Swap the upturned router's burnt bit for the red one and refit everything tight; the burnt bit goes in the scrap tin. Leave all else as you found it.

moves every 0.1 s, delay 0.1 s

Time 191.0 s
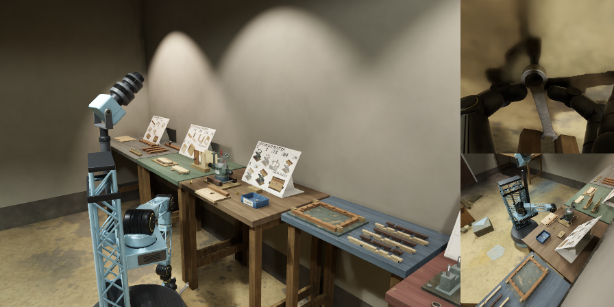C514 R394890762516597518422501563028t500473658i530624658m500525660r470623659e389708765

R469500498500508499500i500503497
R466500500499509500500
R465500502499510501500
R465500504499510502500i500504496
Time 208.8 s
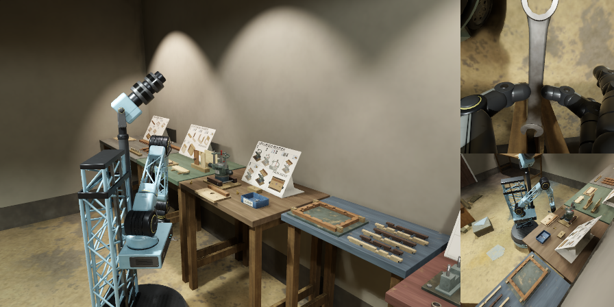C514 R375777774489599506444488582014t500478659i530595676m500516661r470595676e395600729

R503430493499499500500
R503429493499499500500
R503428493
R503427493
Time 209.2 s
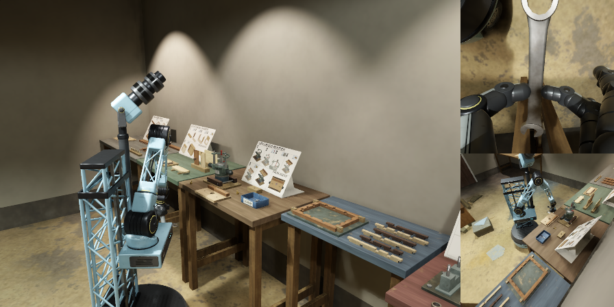C514 R376750770489599506443488581014t500478659i530595676m500516661r470595676e400582708

R503426492499499500500
R502424492
R503423492
R503424493e481480443
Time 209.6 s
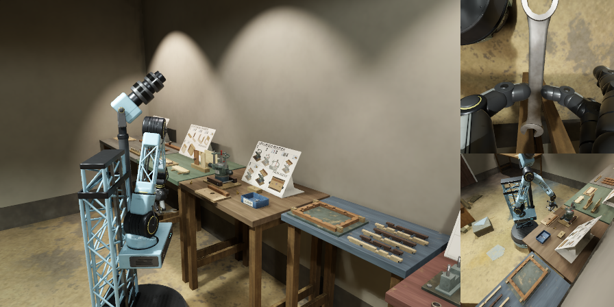C514 R378720767489599506442489581014t500478659i530595676m500516661r470595676e398568683

R503428493499499500500t500516489e480485449
R502432493
R503434494
R514433489
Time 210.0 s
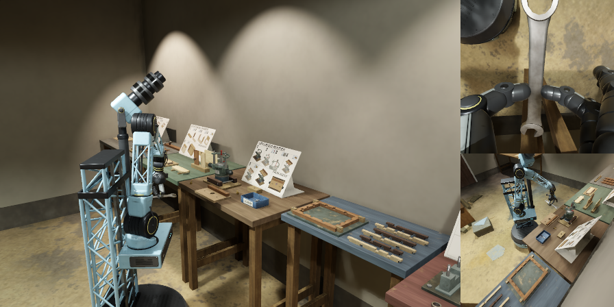C514 R379692764489599506441489580014t500478659i530595676m500516661r470595676e391562661

R534429479500499500500
R554433471
R560455470501500499500
R559481473
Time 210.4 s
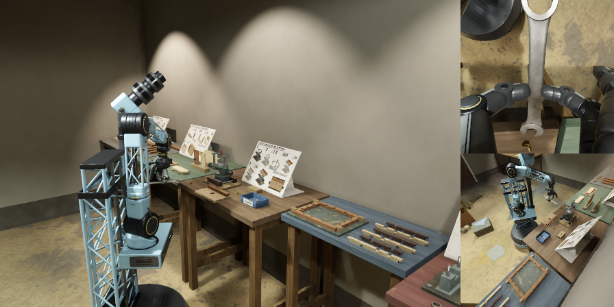C514 R388668758489599506441488580014t500478659i530595676m500516661r470595676e385559643

R558494475e502500488
R559495475500500499500
R559495474500500498500
R560495474e504500495
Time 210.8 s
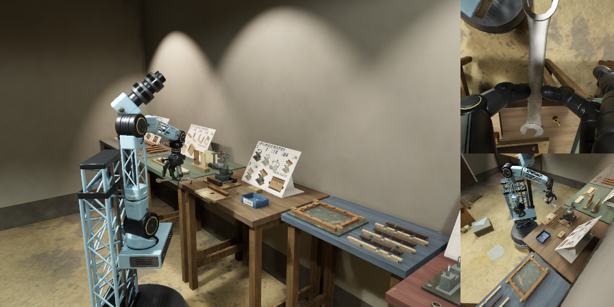C514 R414660746490599508440488579014t500478659i530595676m500516661r470595676e384559635

R560495475500500498500e507500498
R560496475
R559497475500501498500
R560498476500501498500
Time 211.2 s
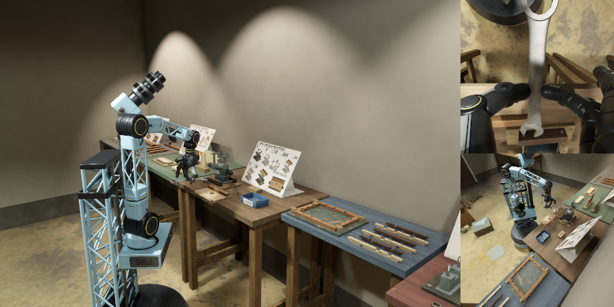C514 R438658735491599508440488579014t500478659i530595676m500516661r470595676e386559634

R560497476
R560498476501500498500
R560499478
R500499500500500500500
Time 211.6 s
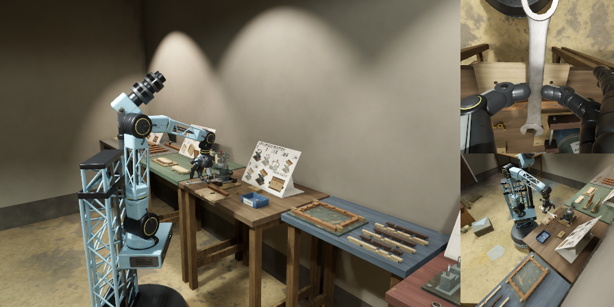C514 R462657726493599509441488580014t500478659i530595676m500516661r470595676e390559639

hold
Rm500478487
hold
hold
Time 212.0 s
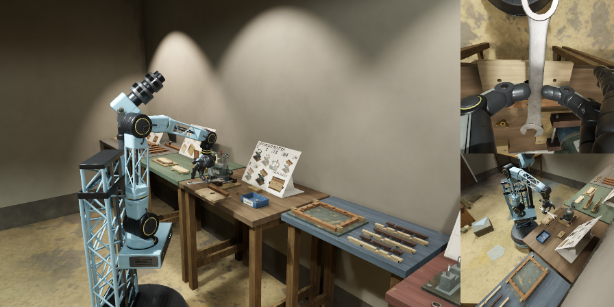C514 R462657726493599509440488579014t500478659i530595676m500516661r470595676e390559639

R501499500
R514501501500502499500
R528502502501505499500
R500499500500500500500
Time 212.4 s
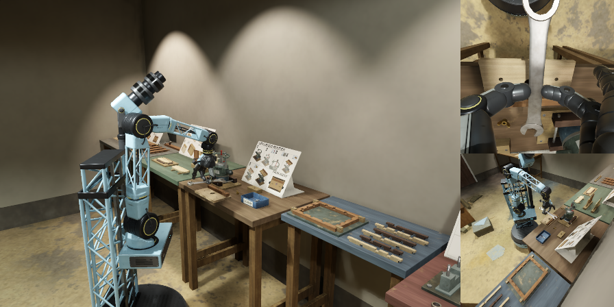C514 R464657726493599509441488580014t500478659i530595676m500516661r470595676e391559640

hold
hold
R502500500
hold
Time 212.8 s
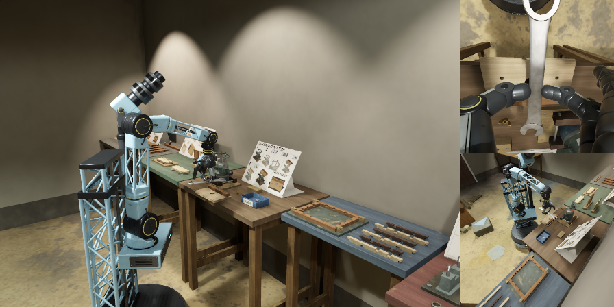C514 R464657726493599509441488580014t500478659i530595676m500516661r470595676e390559639

hold
B504500497
B514500488
B529499476
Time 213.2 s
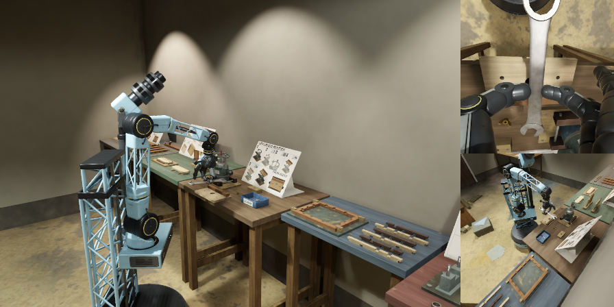C514 R464657726493599509441489580014t500479659i530595676m500516661r470595676e391559640

B543499465
B554498457
R501499499 B561497451
B565497447
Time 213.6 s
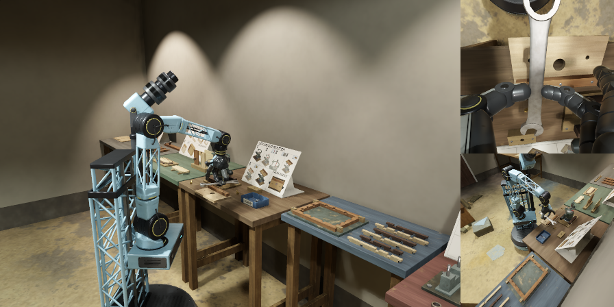C514 R487658717494599510448489585014t500479659i530595676m500516662r470595676e406559637

B565497449
B561497452
B552498458
R499499500 B541499468
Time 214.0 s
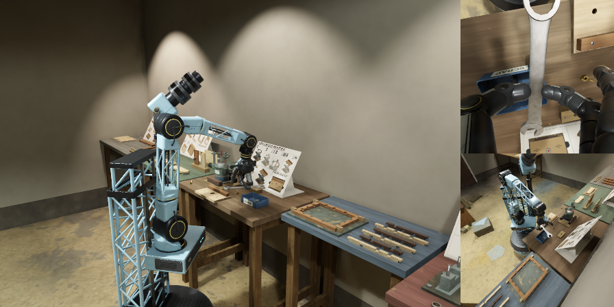C514 R523658698495599511461488591014t500479659i530595676m500516662r470595676e431559631

B526499479
B512500490
R498499501
Rm500477485
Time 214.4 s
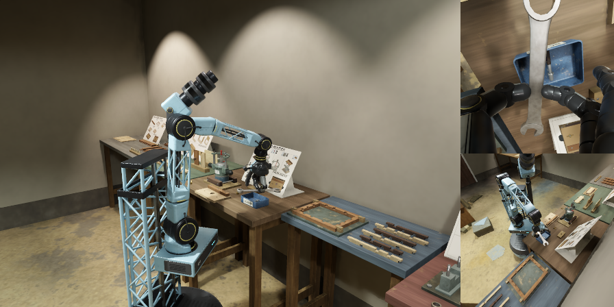C514 R539658687496599511467488594014t500479659i530595676m500516662r470595676e443559627

R500499500
hold
hold
hold
R497503509501501498500
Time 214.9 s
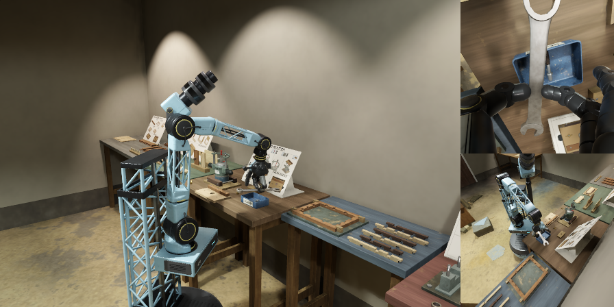C514 R538657688496599511467488594014t500479659i530595676m500516662r470595676e443559627

R495507518501502497500
R493515523501502496500
R494520522501502496500
R495522517501502496500
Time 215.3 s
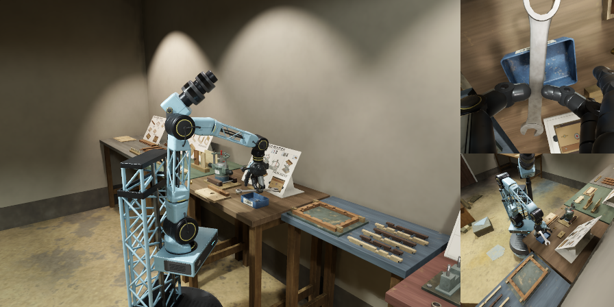C514 R537661693499599512469489594014t500479659i530595676m500516662r470595676e443559627

R496520513501502497500
R498515507501501498500
R498509503
R499503501
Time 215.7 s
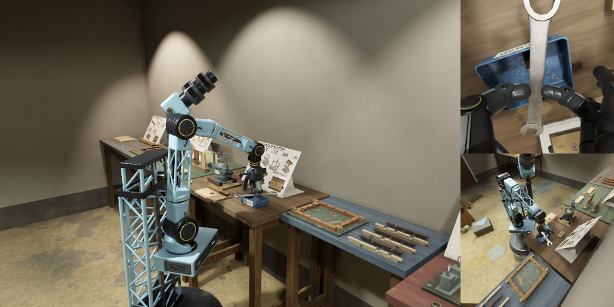C514 R536668699503599513471489595014t500479659i530595676m500516662r470595676e444559629

hold
hold
R500500500t500508496m500487493
Rt500500501m500499500
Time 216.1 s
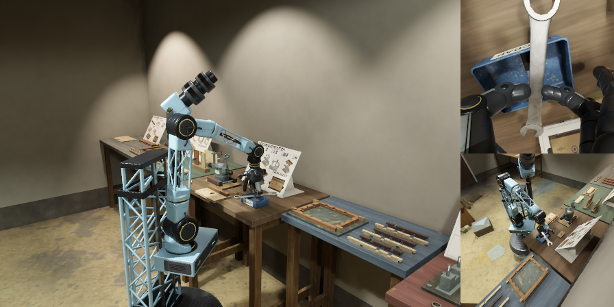C514 R535670699504599513471489595014t500479659i530595676m500516662r470595676e444559629

Rt500499500m500501500
hold
Rt500498500m500502500
Rt500497499i500509496m500504499r500509496
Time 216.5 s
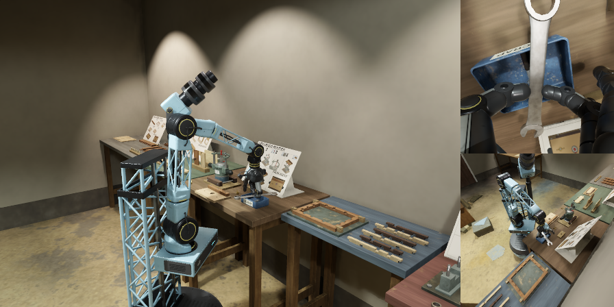C514 R535670699504599513470489595015t500478659i530595676m500517662r470595676e444559629

Rt500495499i500516492m500507499r500516492
Rt500495499i500517490m500507499r500517490
Rt500497500i500516489r500516489
Rt500499500i500514490r500513490
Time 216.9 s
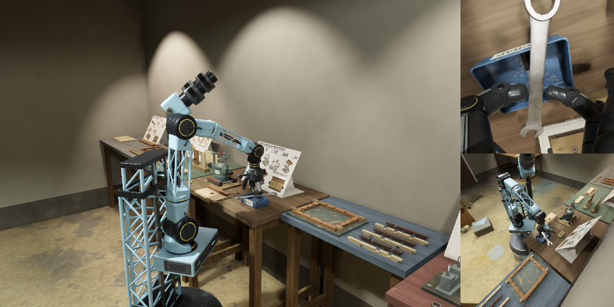C514 R535670699504599513470489595027t500473658i530611667m500524661r470611667e444559629

Rr500509493
Ri500506495r500506496
R500498499r500504497
R500493499i500502498r500502498
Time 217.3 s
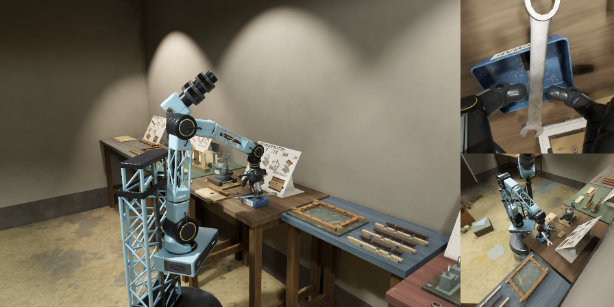C514 R535670699504599513470489595029t500473658i530623658m500525661r470624658e444559629

R499486503
R497481509
R485479512r500503497
R465478510498500502500r500503497
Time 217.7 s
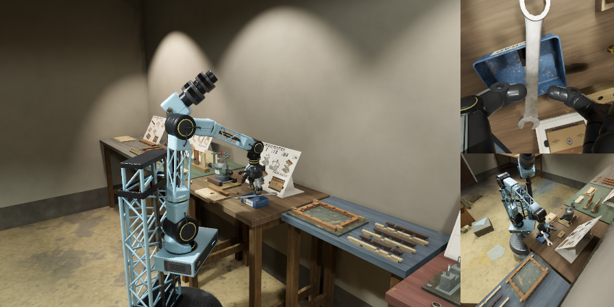C514 R534664701504599513470489595029t500473658i530624657m500525661r470619662e443559628

R448477508r500503497
R442477508497499503500r500503497
R441479509497499503500r500503497
R440481513497500503500
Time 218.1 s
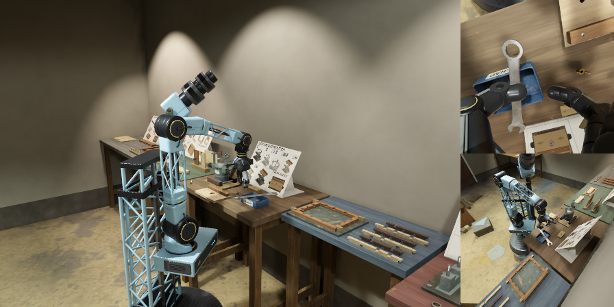C514 R514655705502599510470491595029t500473658i530624657m500525661r470617664e433559621

R438486518498500503500r500505496
R436491523498500503500
R436496527r500506495e496501491
R436497529498500502500r500505496
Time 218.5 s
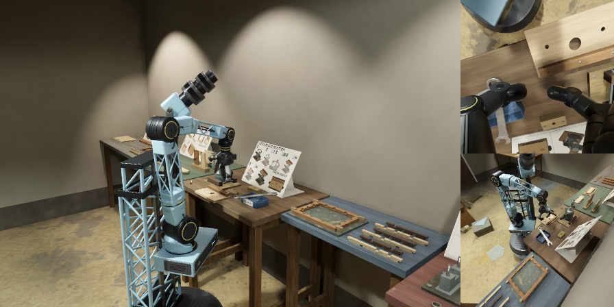C514 R489650712499600507471493595029t500473658i530624657m500525661r470620661e425560614

R449498523r500504496
R473499513
Rr500502498
hold
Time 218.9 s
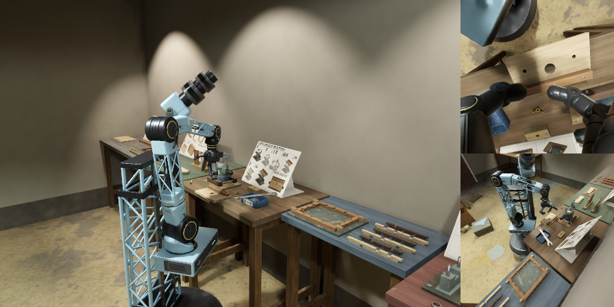C514 R473649719499600505471495595029t500473658i530624657m500525661r470623658e425560612

hold
hold
R500498500
R500495500e500496500
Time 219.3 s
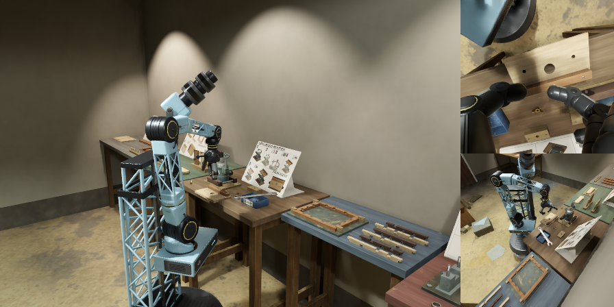C514 R473649720498600506471494595029t500473658i530624657m500525661r470625657e425560613

R500492500e500491500
R500488500e500487500
R500485500e500484500
R500481500e500481500
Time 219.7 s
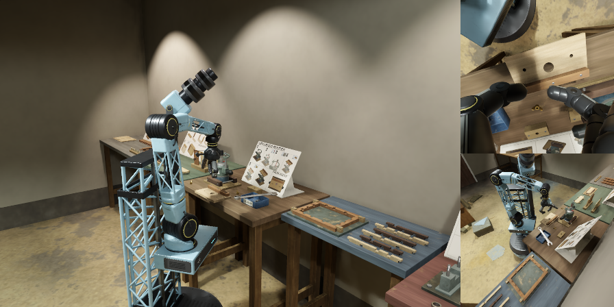C514 R473646720498600506471494595029t500473658i530624657m500525661r470625657e425557613

R500478500e500478500
R500476500e500477500
R500473500e500477499
R500472500e499478499
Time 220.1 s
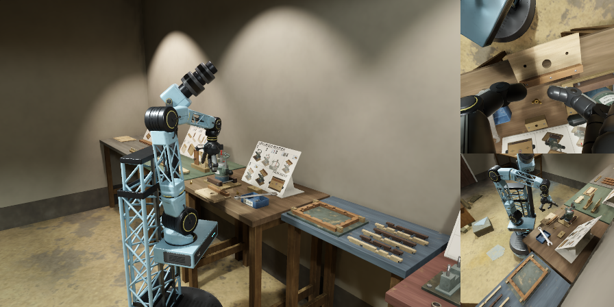C514 R473636720498600506471494595029t500473658i530624657m500525661r470625657e425549613

R500475500e499478499
R500478499e500478500
R500480499e501478500
R500479500e500478500
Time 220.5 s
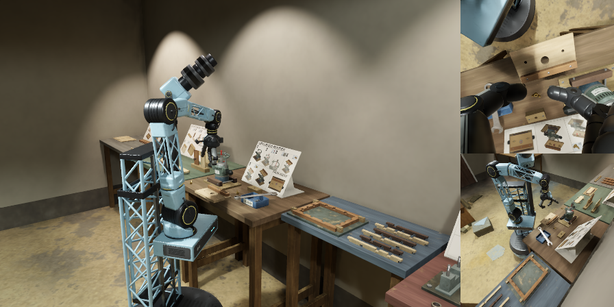C514 R473626720498600506471494595029t500473658i530624657m500525661r470625657e425540612

R500478500e500478500
R500478500e500478500
R500477500e500478500
R500478500e500478500
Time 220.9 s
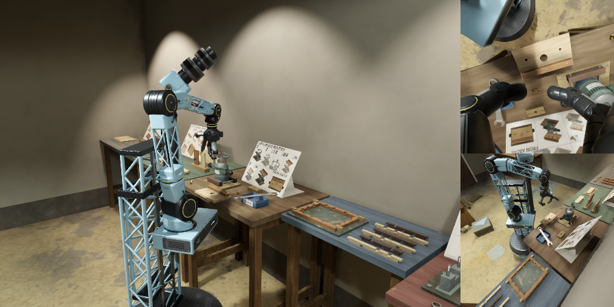C514 R473618720498600506471494595029t500473658i530624657m500525661r470625657e425532612

R500479500e500478500
R500478499e500478500
R500477500e500478500
R500478500e500478500
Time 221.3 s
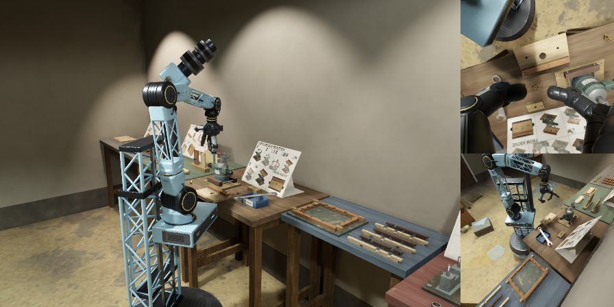C514 R473609720498600506471494595029t500473658i530624657m500525661r470625657e425523612

R500479500e500478500
R500479500e500478500
R500478500e500478500
R500479500e500478500
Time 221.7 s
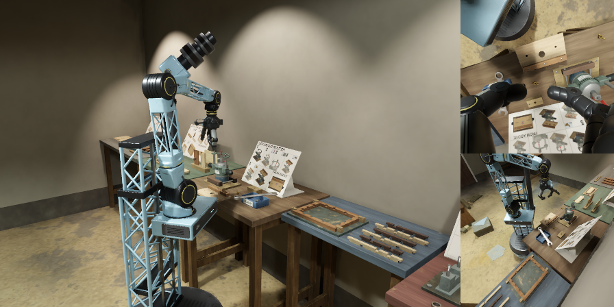C514 R473600720498600506471494595029t500473658i530624657m500525661r470625657e425514612

R500479500e500478500
R500477499e500478500
R500477499e500478500
R500477500e500478500
